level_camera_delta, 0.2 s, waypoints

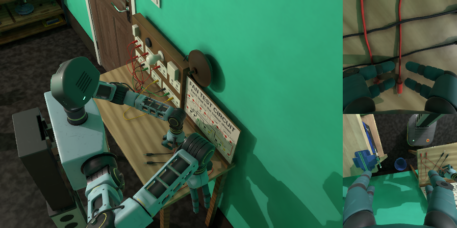R 82 946 479, 0 100 0, -39 0 92, 112, tips 19 -66 131, 19 66 131, -19 66 131, -19 -66 131. L 44 1379 915, -2 100 -9, -99 0 16, 17, tips 19 17 109, 19 -16 109, -19 -16 108, -19 17 109. Base. Camera 1382, 1 77 63, 100 -2 0

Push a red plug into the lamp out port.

R500500500 L499511501500500500499t500499500i500502499m500502499r500497499 B500500500
